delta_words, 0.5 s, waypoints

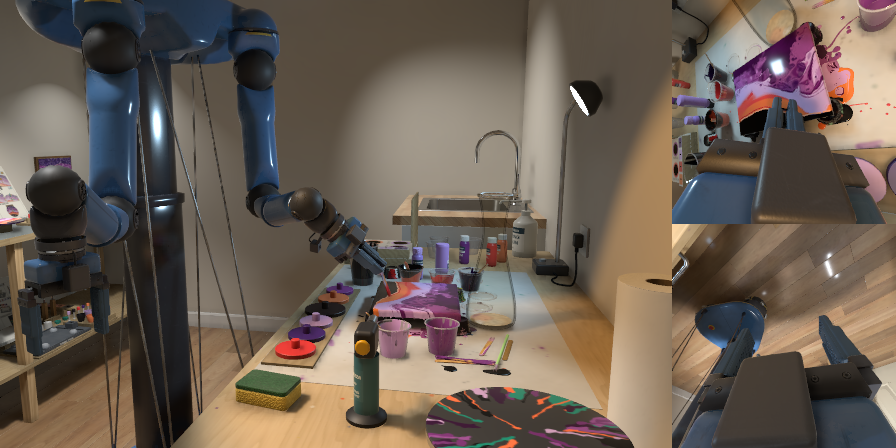R -413 294 791, 0 100 0, -58 0 -81, 94. L 96 290 1220, 73 67 10, -45 59 -67, 9. Base. Camera 426, 0 15 99, 100 1 0

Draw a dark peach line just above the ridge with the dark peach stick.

R right 0 L left 2 near 6 tipnear 1 close 9 B500500500
